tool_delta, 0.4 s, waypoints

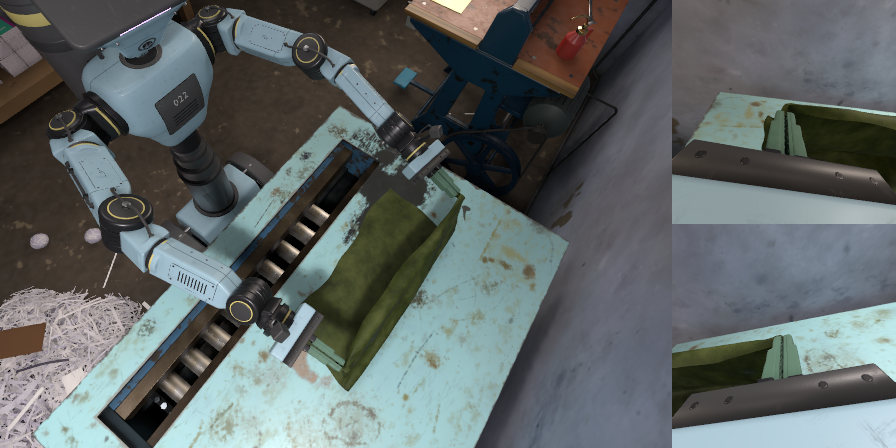R 37 745 32, 82 23 -52, -54 0 -84, 2. L 325 755 426, 68 21 -70, -72 0 -70, 2. Camera 1803, 4 91 40, 100 -5 0

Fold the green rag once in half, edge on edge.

R488504503499499500501 L488495502501499500501
